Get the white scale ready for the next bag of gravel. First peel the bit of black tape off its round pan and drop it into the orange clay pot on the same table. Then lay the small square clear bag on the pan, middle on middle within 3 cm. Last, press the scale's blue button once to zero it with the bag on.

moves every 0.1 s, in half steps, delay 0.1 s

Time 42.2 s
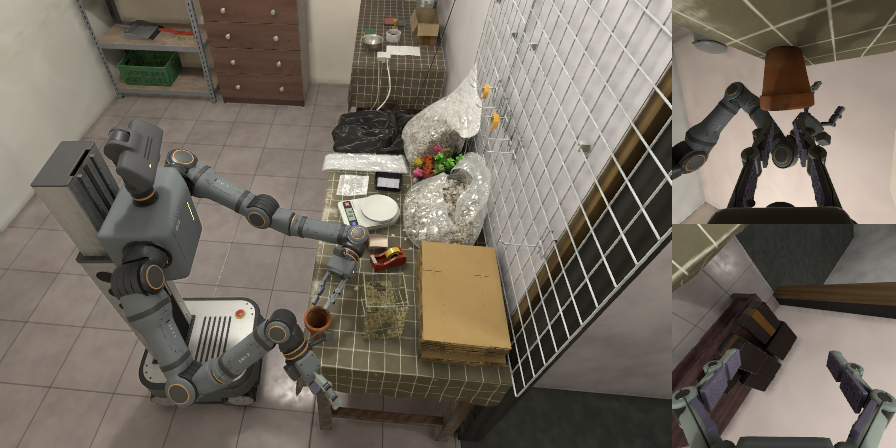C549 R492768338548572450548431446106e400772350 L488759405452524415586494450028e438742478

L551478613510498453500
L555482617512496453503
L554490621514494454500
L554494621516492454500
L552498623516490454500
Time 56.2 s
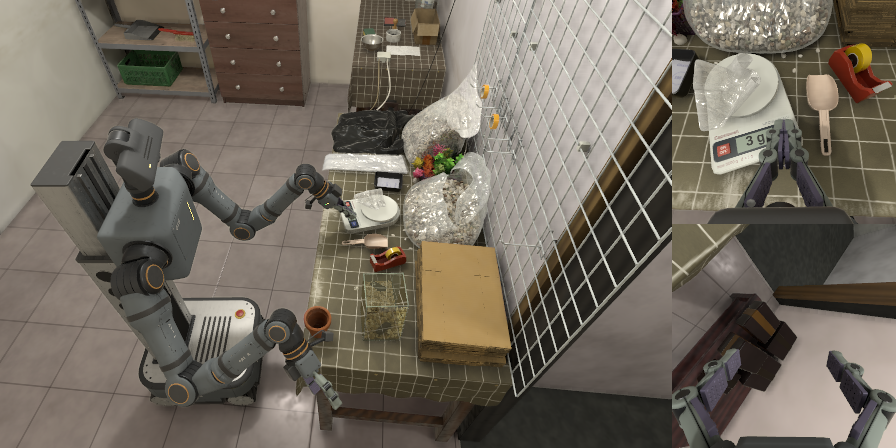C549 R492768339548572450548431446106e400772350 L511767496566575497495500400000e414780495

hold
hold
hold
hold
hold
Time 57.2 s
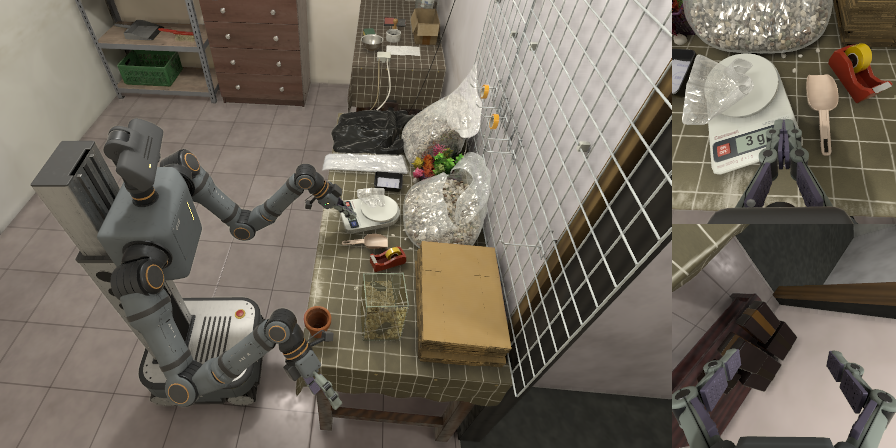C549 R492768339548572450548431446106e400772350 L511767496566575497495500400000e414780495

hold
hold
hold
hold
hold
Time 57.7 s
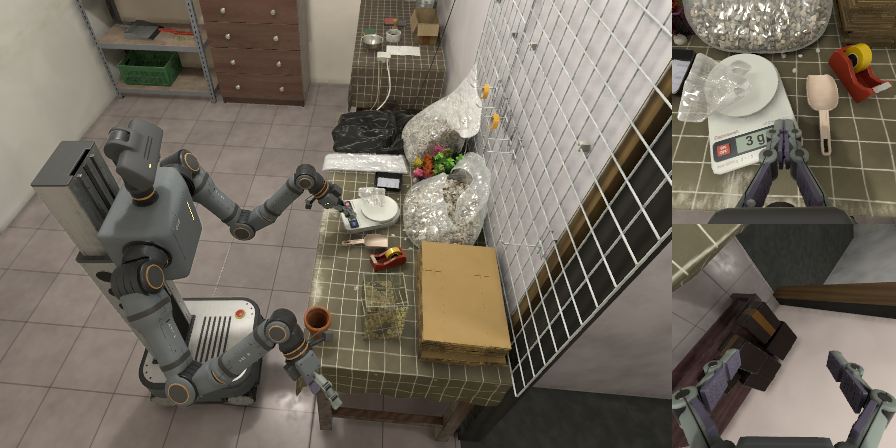C549 R492768339548572450548431446106e400772350 L511767496566575497495500400000e414780495

hold
hold
hold
hold
hold
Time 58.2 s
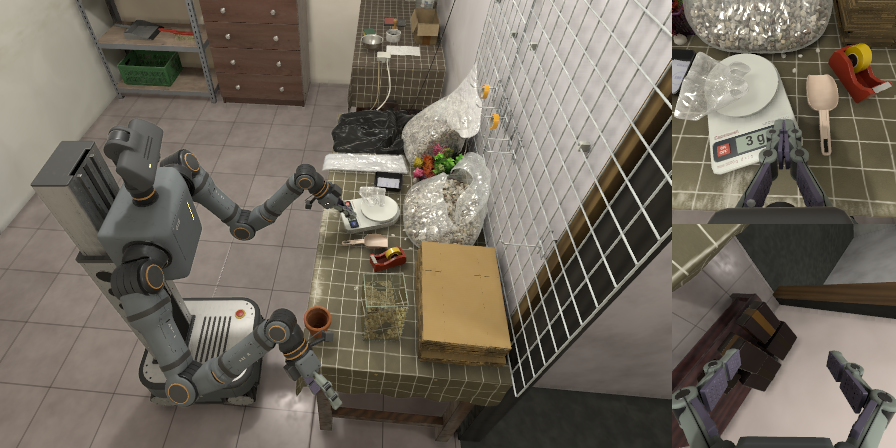C549 R492768339548572450548431446106e400772350 L511767496566575497495500400000e414780495

hold
hold
hold
hold
hold
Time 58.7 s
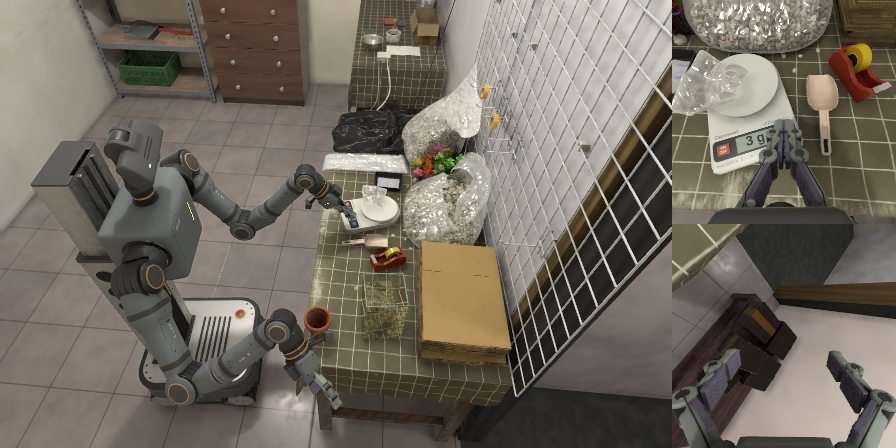C549 R492768339548572450548431446106e400772350 L511767496566575497495500400000e414780495

hold
hold
hold
hold
hold
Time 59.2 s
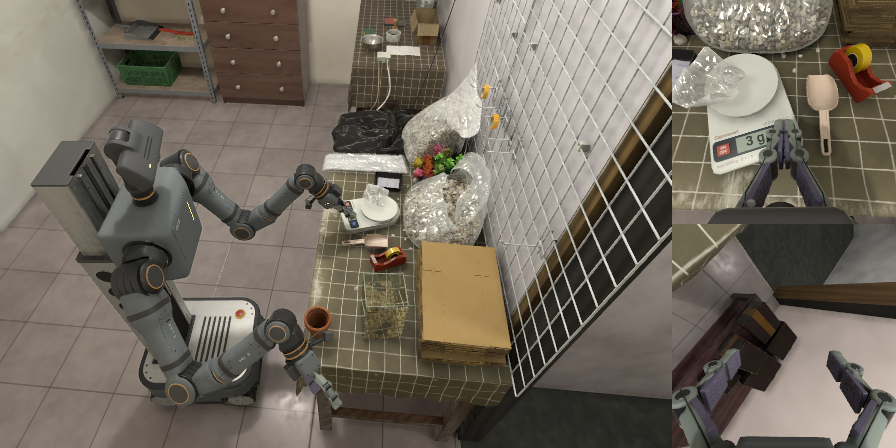C549 R492768339548572450548431446106e400772350 L511767496566575497495500400000e414780495

hold
hold
hold
hold
hold
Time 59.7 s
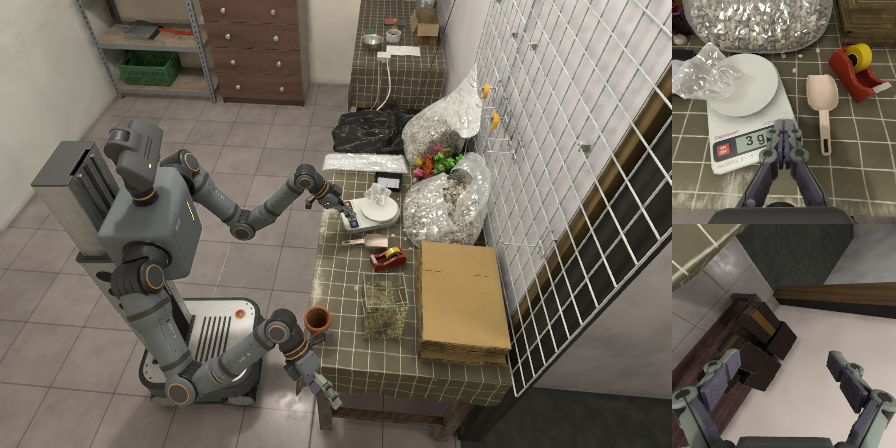C549 R492768339548572450548431446106e400772350 L511767496566575497495500400000e414780495

hold
hold
hold
hold
hold
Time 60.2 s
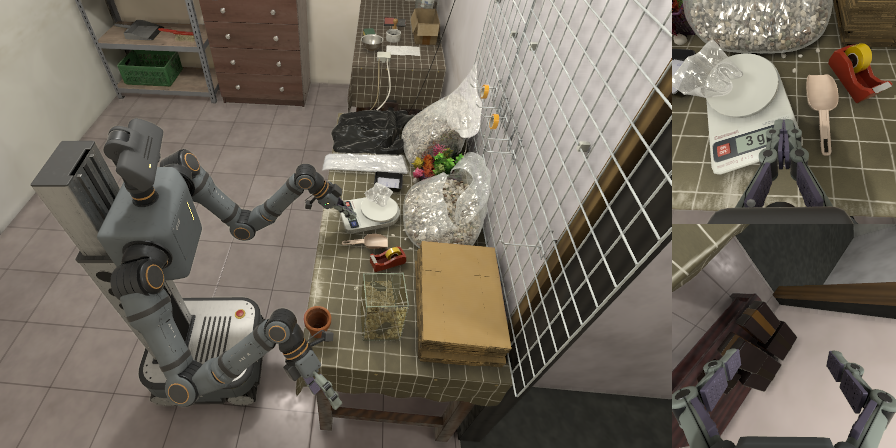C549 R492768339548572450548431446106e400772350 L511767496566575497495500400000e414780495

hold
hold
hold
hold
hold
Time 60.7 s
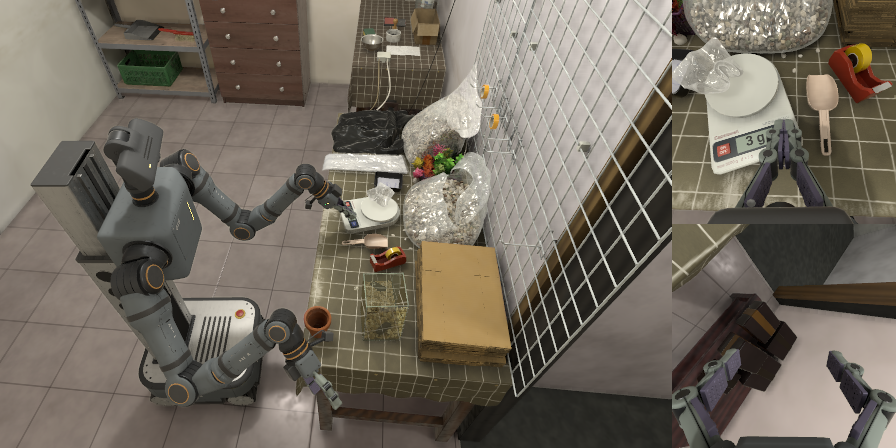C549 R492768339548572450548431446106e400772350 L511767496566575497495500400000e414780495

hold
hold
hold
hold
hold
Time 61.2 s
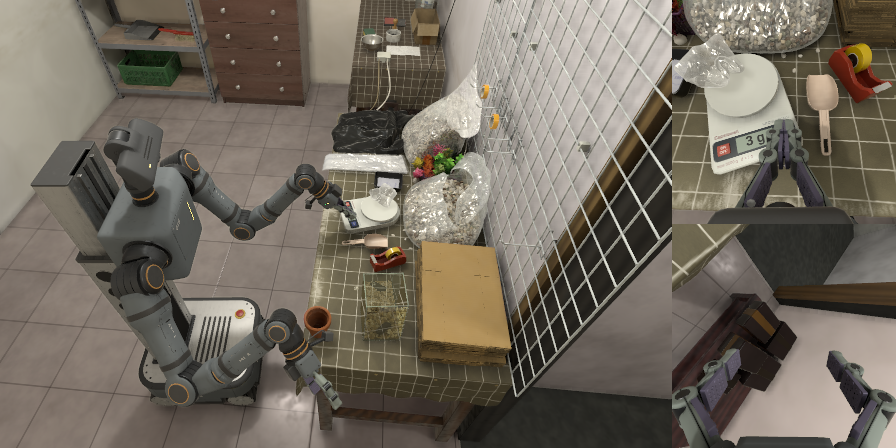C549 R492768339548572450548431446106e400772350 L511767496566575497495500400000e414780495

hold
hold
hold
hold
hold
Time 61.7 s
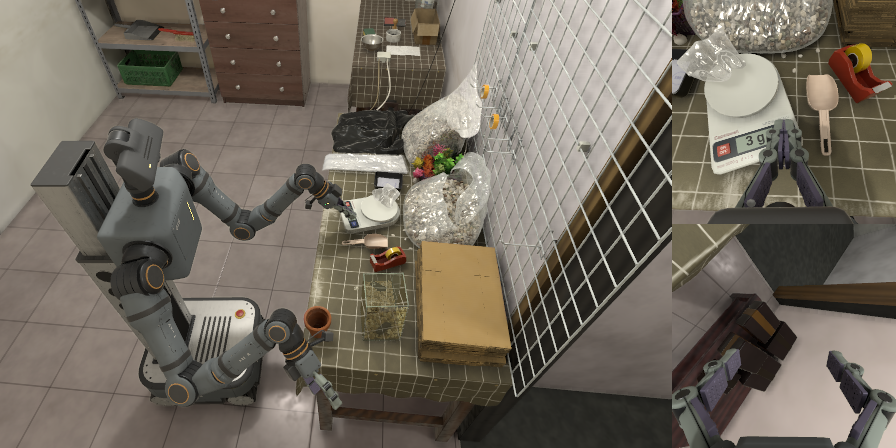C549 R492768339548572450548431446106e400772350 L511767496566575497495500400000e414780495

hold
hold
hold
hold
hold
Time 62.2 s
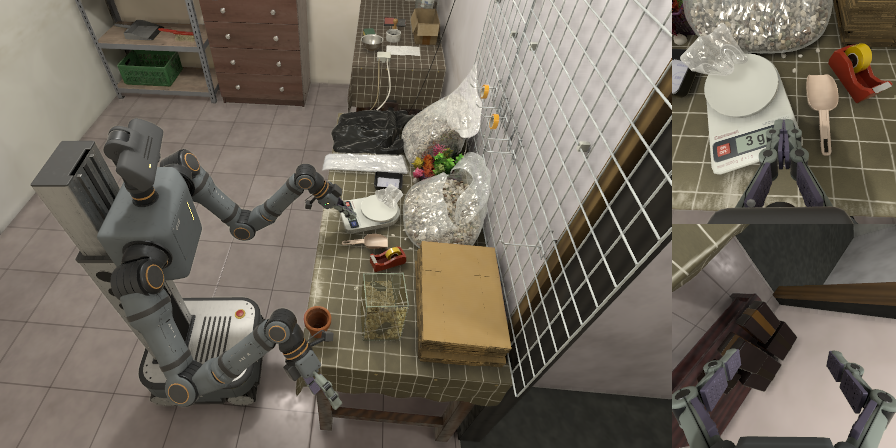C549 R492768339548572450548431446106e400772350 L511767496566575497495500400000e414780495

hold
hold
hold
hold
hold
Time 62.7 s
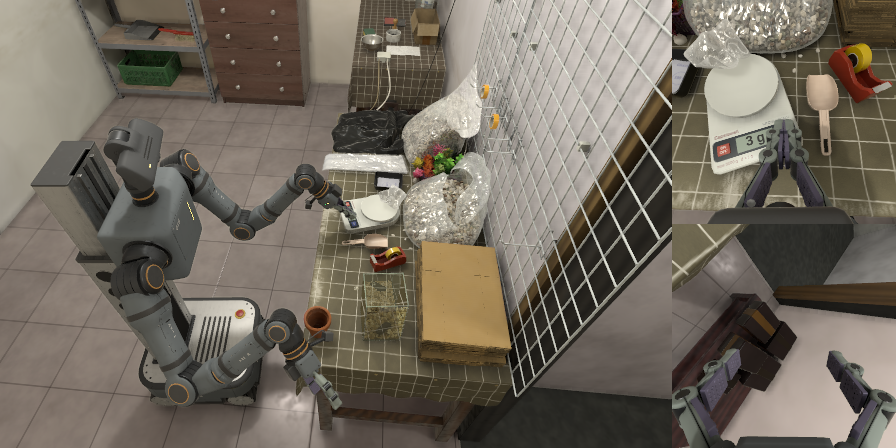C549 R492768339548572450548431446106e400772350 L511767496566575497495500400000e414780495

hold
hold
hold
hold
hold
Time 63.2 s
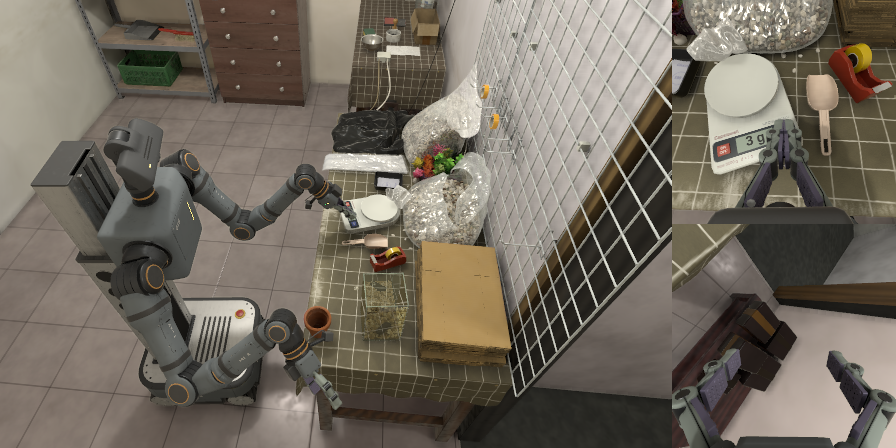C549 R492768339548572450548431446106e400772350 L511767496566575497495500400000e414780495

hold
hold
hold
L507494509500500500510
L517488519500500500514
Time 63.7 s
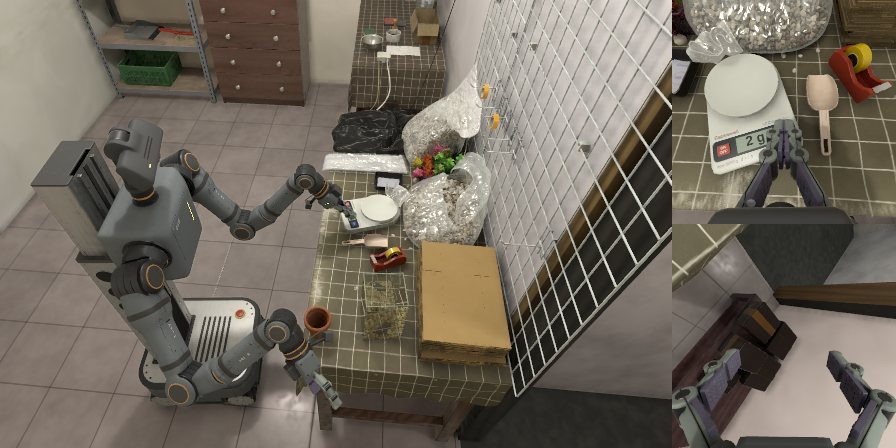C549 R492768339548572450548431446106e400772350 L511767496566575497495500400000e414780495

L535478534
L548472549500498498524
L566468566500494498500
L577468580499488496515
L586472588499482494500
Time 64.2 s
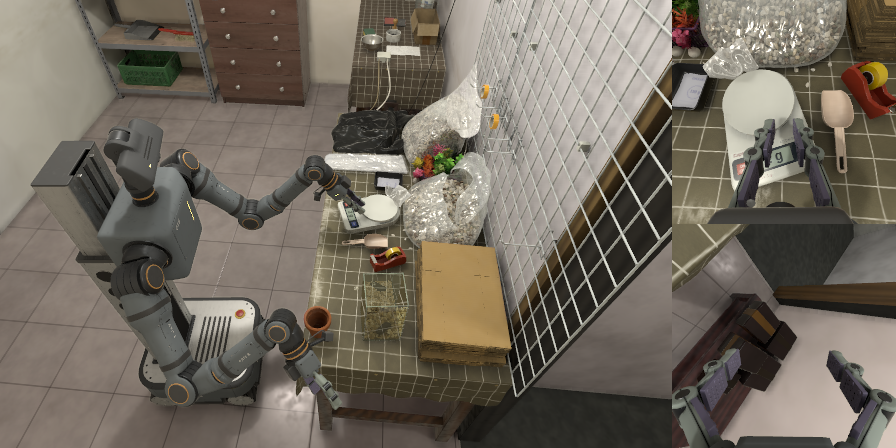C549 R492768339548572450548431446106e400772350 L520762505567575498497500400026e420775504

L588476590499478492509
L579482583501478492500
L567486571501480492503
L550490553501484494500
L536492539501488494500
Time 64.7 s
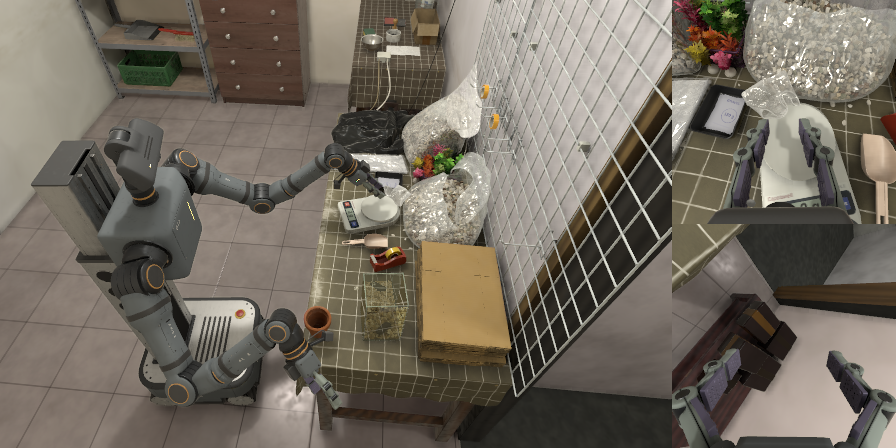C549 R492768339548572450548431446106e400772350 L537759521569572507511500401040e430764514

L518494523
L508496512500496498500
hold
hold
hold
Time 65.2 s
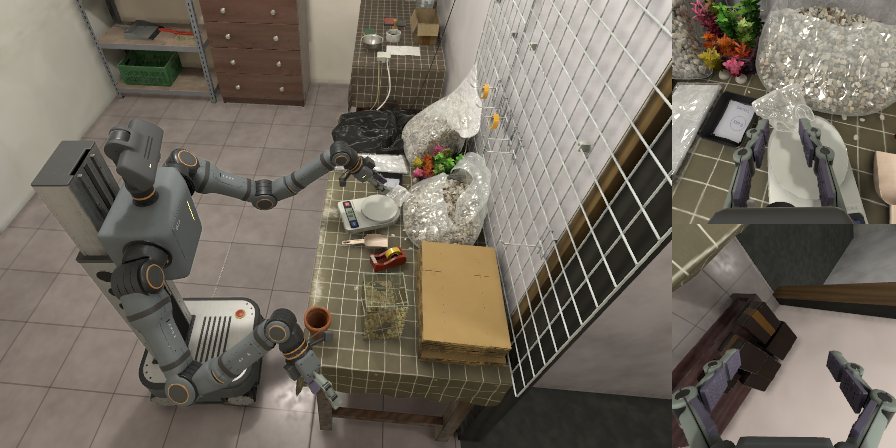C549 R492768339548572450548431446106e400772350 L541758525570571511515500401040e432761515

hold
hold
L498498500
L498498498
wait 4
L508506503500502500497
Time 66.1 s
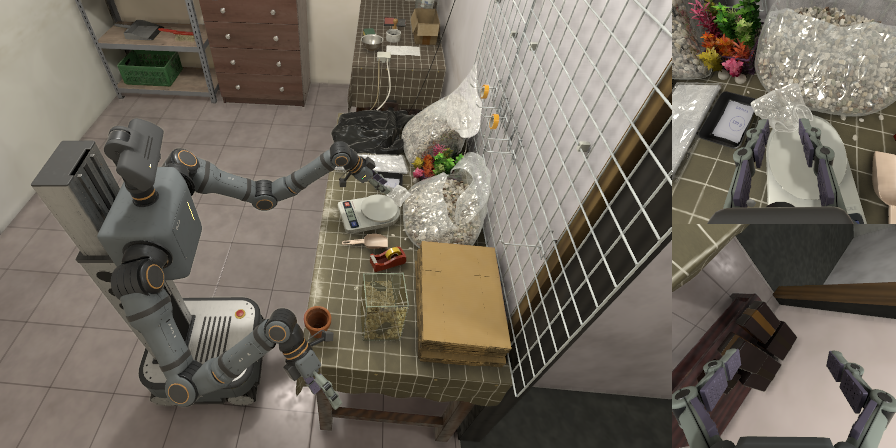C549 R492768339548572450548431446106e400772350 L541758525570571511515500401040e432761514

L519516505500502500494
L533526508
L537530507500502500500
L533530506500502498500
L528526505
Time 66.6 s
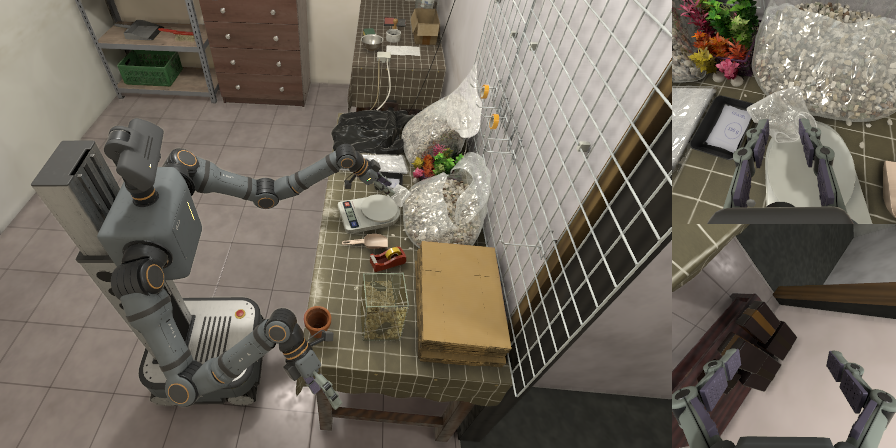C549 R492768339548572450548431446106e400772350 L546762526569571510514500401040e433758514

L522524504
L518522503
L518524503
L516520503
L510514502
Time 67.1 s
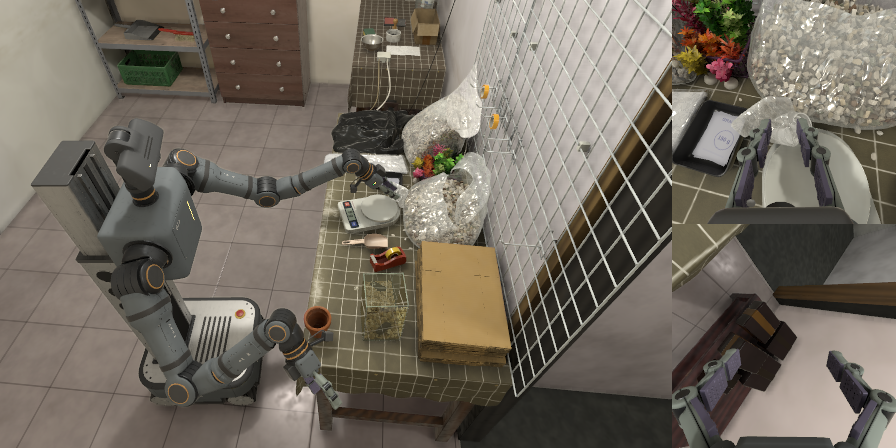C549 R492768339548572450548431446106e400772350 L551768526570571509513500401034e435756514

hold
L498500502
hold
L498498502500500500490
L498498502500500500490
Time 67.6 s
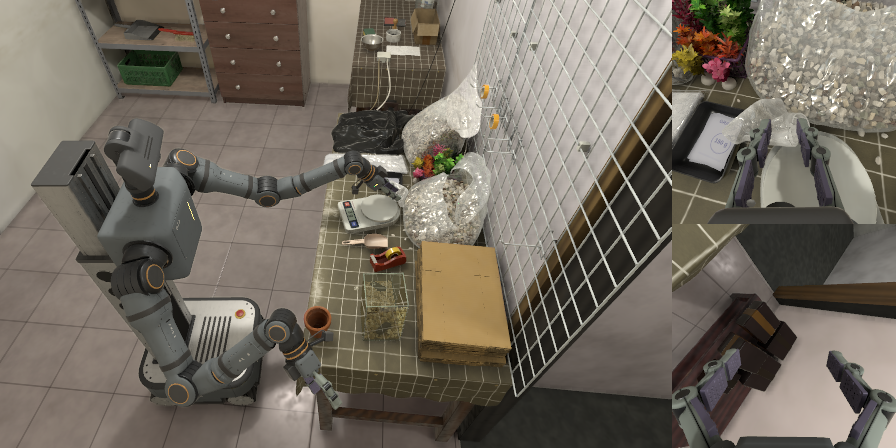C549 R492768339548572450548431446106e400772350 L552769527570570509513500401034e435755514

L498498502500500500490
hold
L498498500500500500490
L498498500500500500490
L498498500500500500490
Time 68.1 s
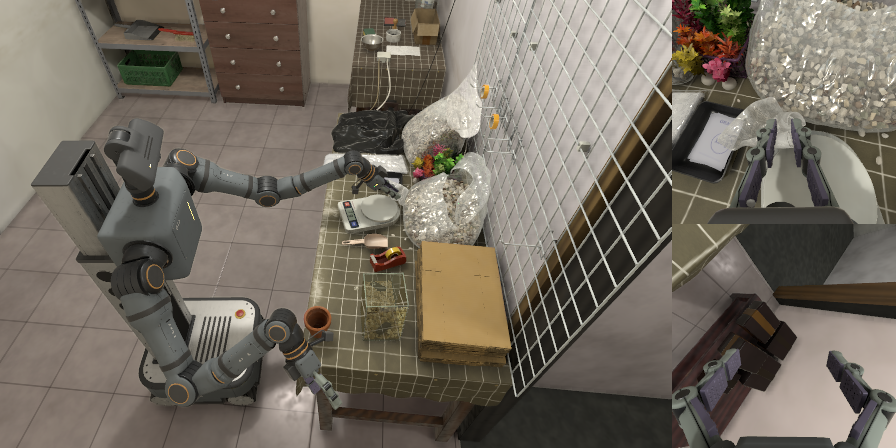C549 R492768339548572450548431446106e400772350 L552769527570571510513500401016e435755514

L498498502500500500493
hold
L498498502500500500497
hold
L498498500500500500505
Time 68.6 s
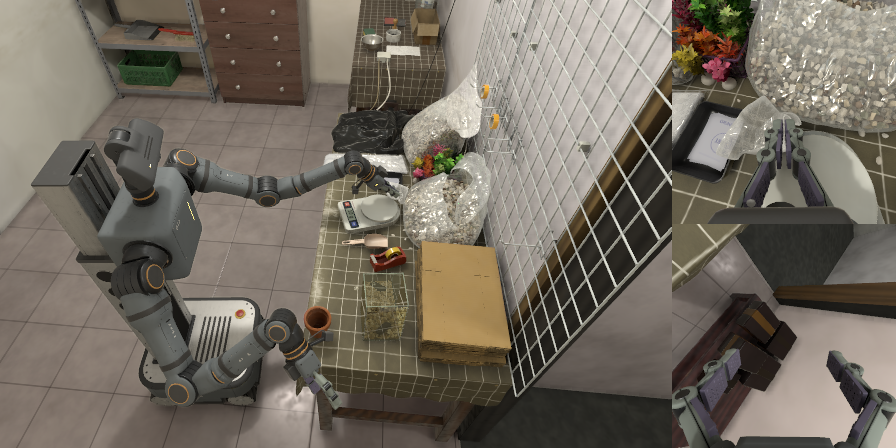C549 R492768339548572450548431446106e400772350 L552769527570571510513500401001e435755514

hold
hold
L498498502500500500497
hold
hold
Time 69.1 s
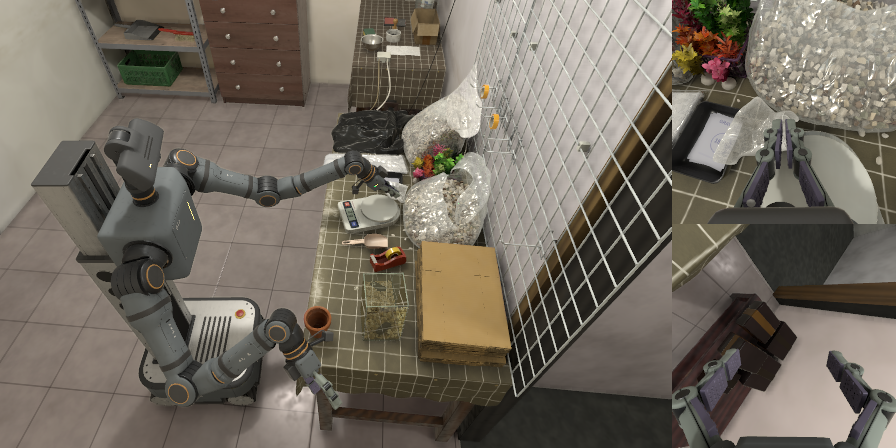C549 R492768339548572450548431446106e400772350 L552769527570571510513500401004e435755514

L498498502500500500509
hold
hold
hold
L494486497
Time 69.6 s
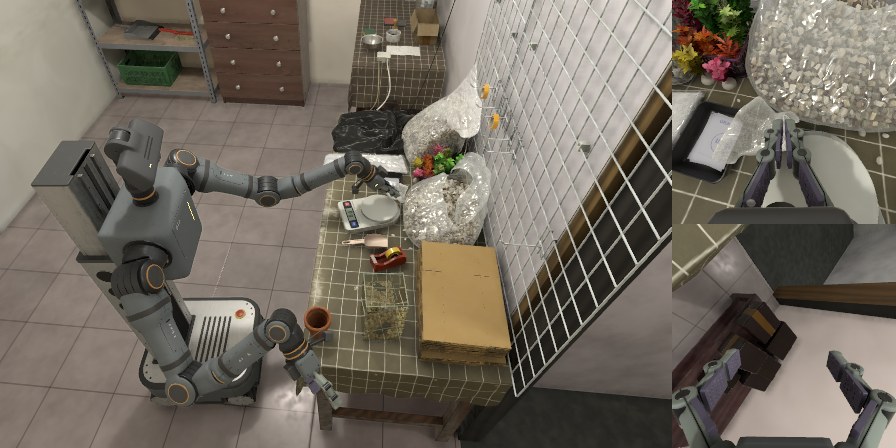C549 R492768339548572450548431446106e400772350 L552769527570571510513500401003e435755514

L490476496
L489466494
L487464494
L487464494
L489468494
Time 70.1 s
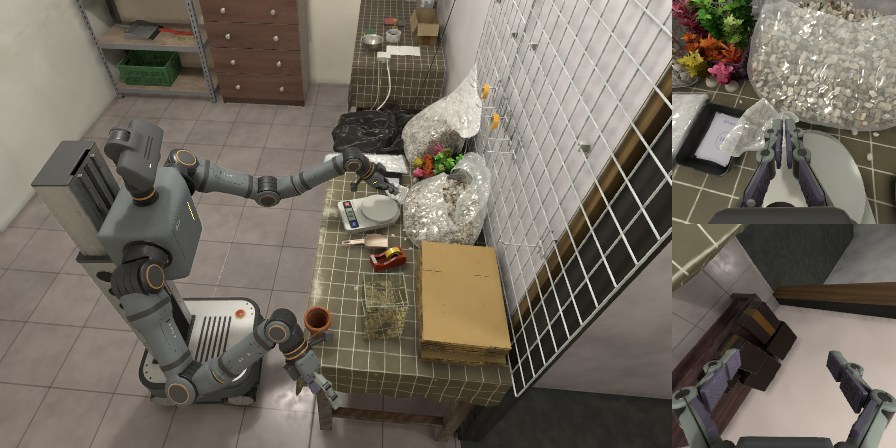C549 R492768339548572450548431446106e400772350 L551764526570571510513500401003e436755514

L492478497
hold
hold
hold
L490490512500500500508
L481484525500502500520
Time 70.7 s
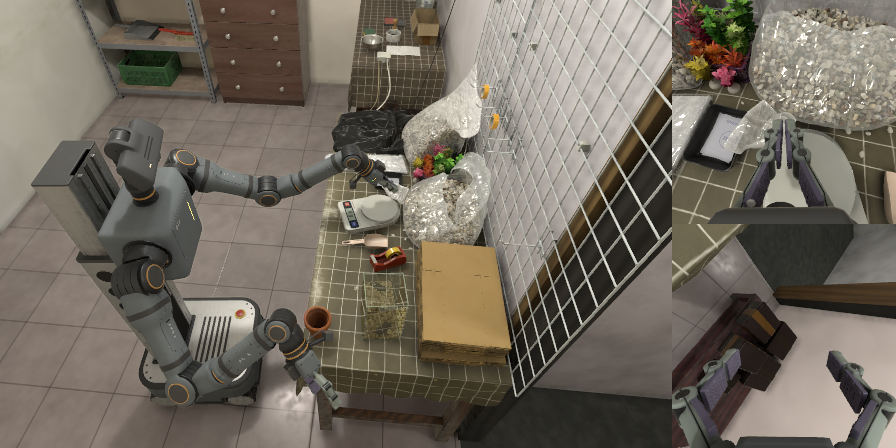C549 R492768339548572450548431446106e400772350 L550761525570571510513500401003e436754513

L473482548500510500500
L470490566500518500528
L474502581500526500500
L478510581498528500508
L486518567498524500500
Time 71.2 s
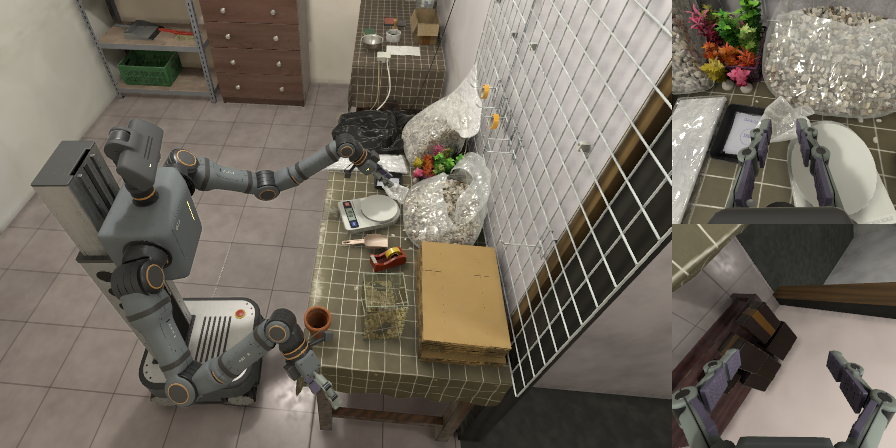C549 R492768339548572450548431446106e400772350 L545760536570571503503501400035e433756522

L494524548498518500500
L501530527500510500500
L508532514
L511536504
L512536500
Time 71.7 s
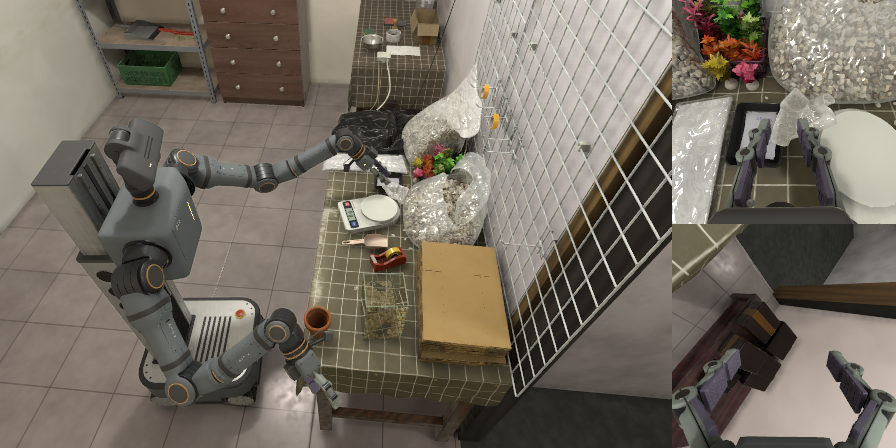C549 R492767339548572450548431446106e400772350 L545766544570571495493500400036e431754530

L512534500
L510530500
L506518501
hold
L498500500
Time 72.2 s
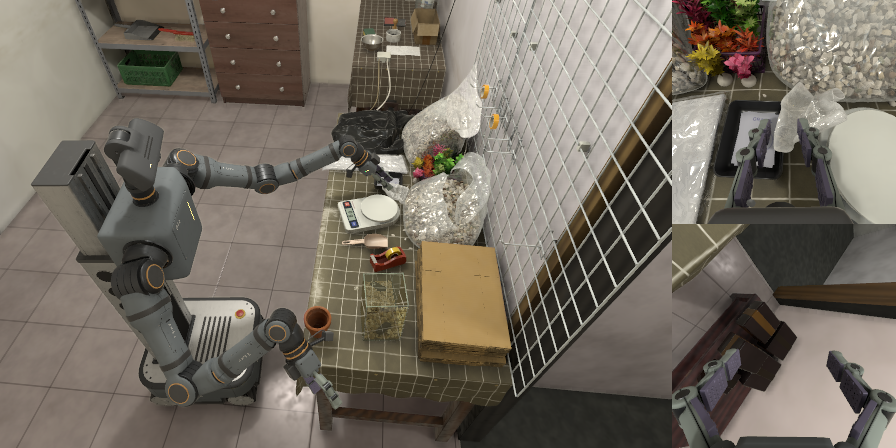C549 R492768339548572450548431446106e400772350 L548772545570571495493500400036e431754529

hold
L498498500500500500464
hold
hold
hold
hold
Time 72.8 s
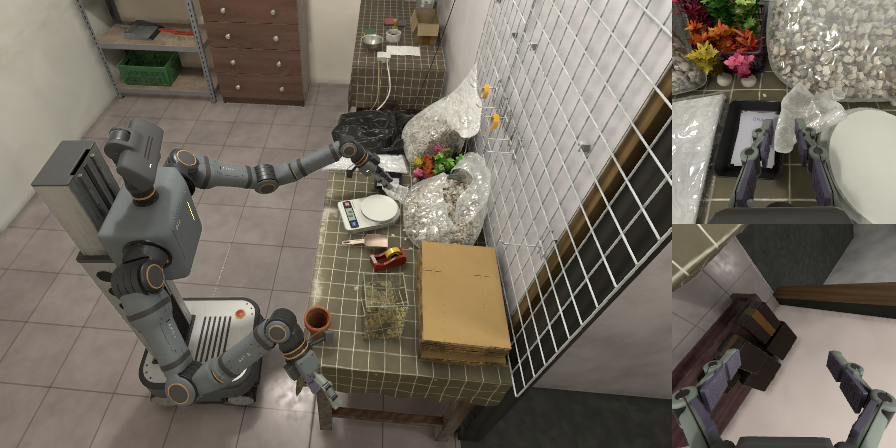C549 R492768339548572450548431446106e400772350 L548772545570571495493500400024e431754529

hold
hold
hold
hold
hold
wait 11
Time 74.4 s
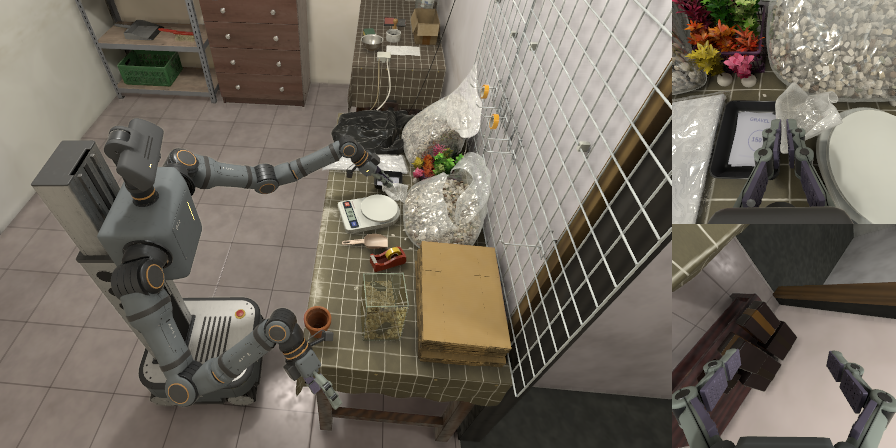C549 R492768339548572450548431446106e400772350 L548772545570571495493500400007e431754529

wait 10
L498496500
L494486499
L492472499
L488460500
L486454498
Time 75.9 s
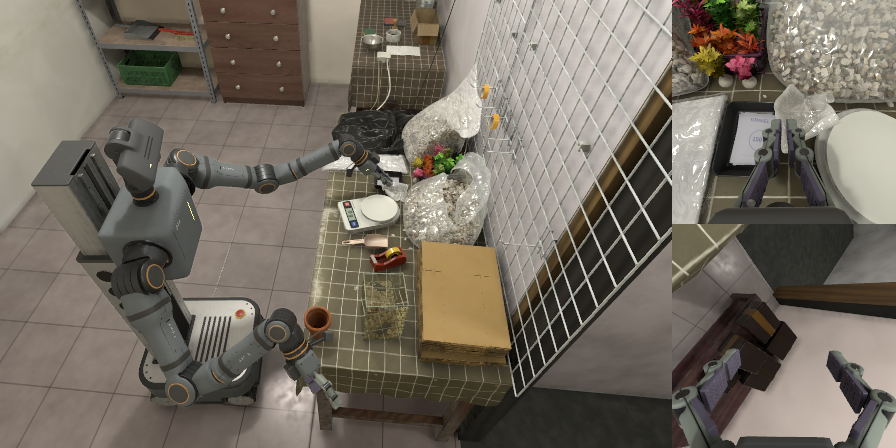C549 R492768339548572450548431446106e400772350 L547770544570571495493500400006e431754529

L483452495
L478452488
L471450481
L464446473
L459442466
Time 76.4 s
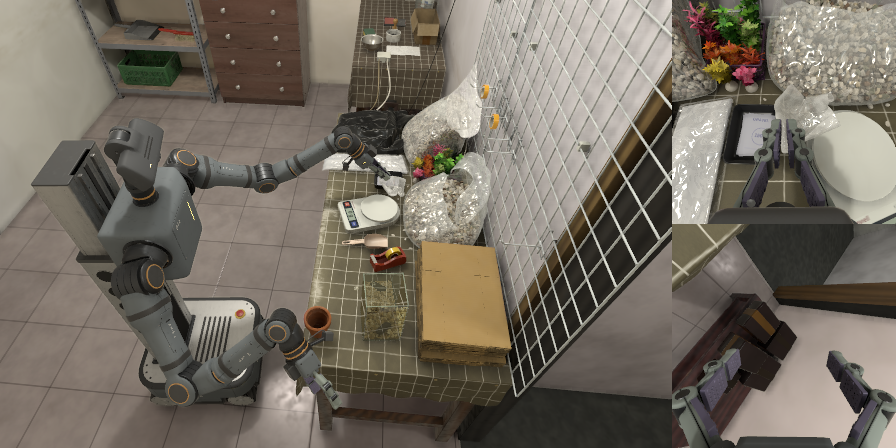C549 R492768339548572450548431446106e400772350 L543760542570571495493500400006e431754530

L457444466
L463452469
L470462476500502500500
L480478484
hold
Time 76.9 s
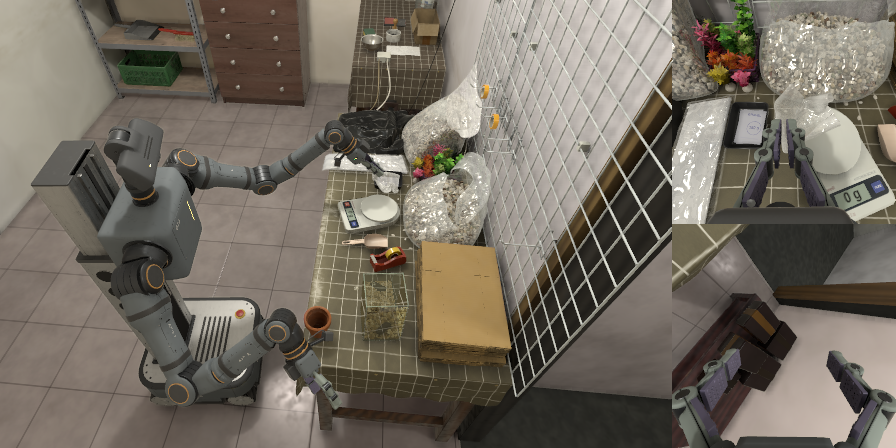C549 R492767339548572450548431446106e400772350 L536750536571571495493500400006e429757530

L496496499
hold
hold
hold
hold
L498498500
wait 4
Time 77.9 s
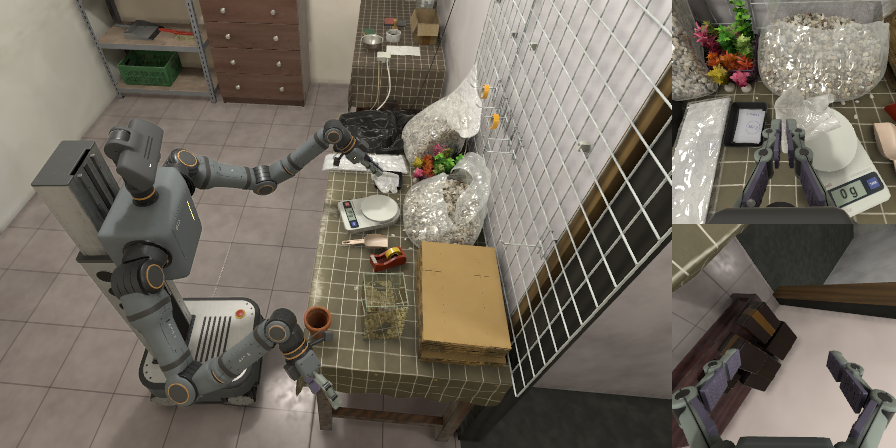C549 R492768339548572450548431446106e400772350 L535750536570571495492500400006e429757530

hold
hold
hold
hold
hold
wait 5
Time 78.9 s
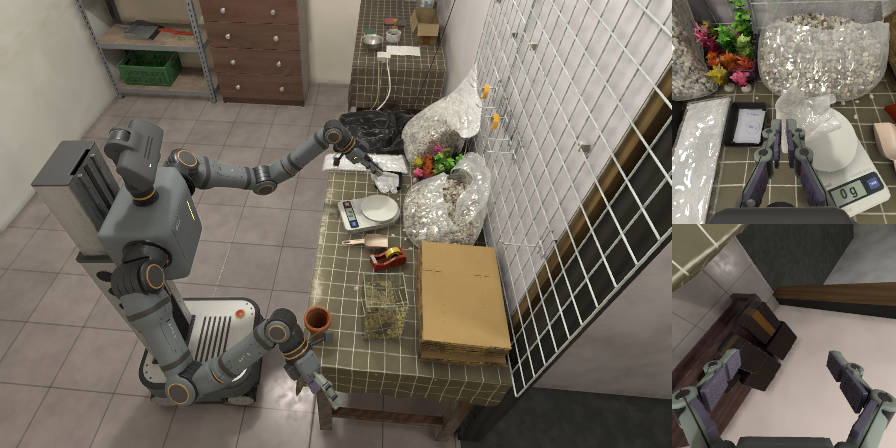C549 R492768339548572450548431446106e400772350 L535750536570571495492500400006e429757530

hold
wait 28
L493510491
L487522480
L480540464
L477548457
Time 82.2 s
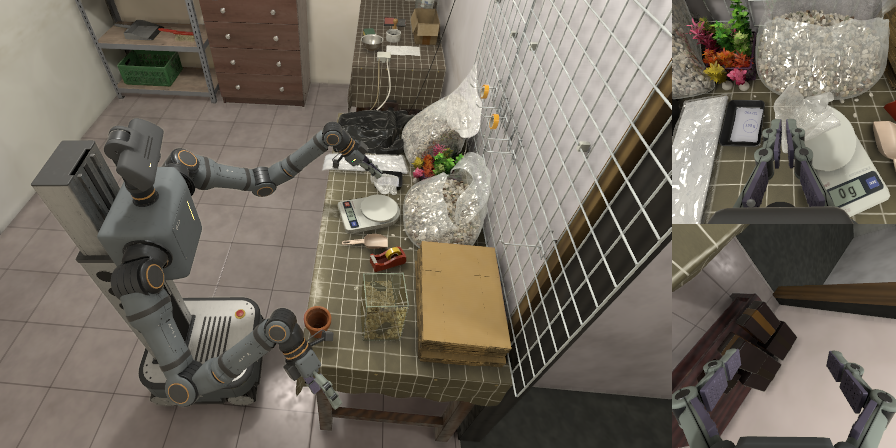C549 R492768339548572450548431446106e400772350 L534752534571571495493500400006e429758530

L479550458
L483544467
L488538478
L490536486
L493534493
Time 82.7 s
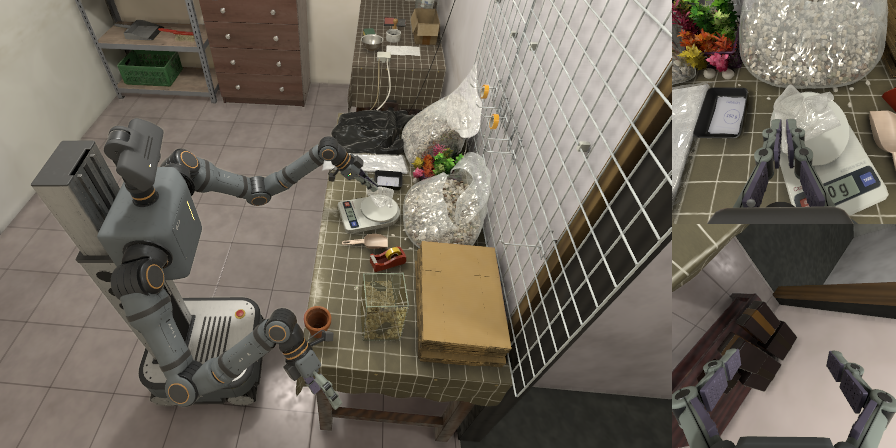C549 R492768339548572450548431446106e400772350 L531762526571571495492500400006e424766526

L496534497
L498532500
L498530500
L498520502
hold
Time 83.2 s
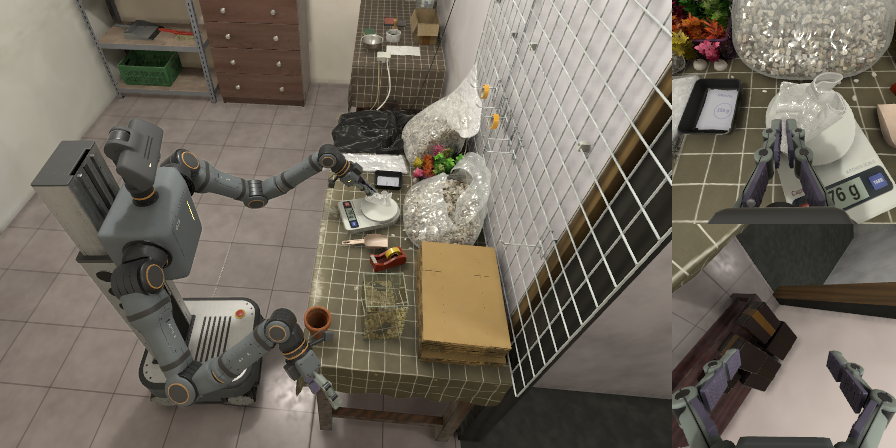C549 R492768339548572450548431446106e400772350 L531769526570571495492500400006e421770525

hold
hold
hold
hold
L500496500
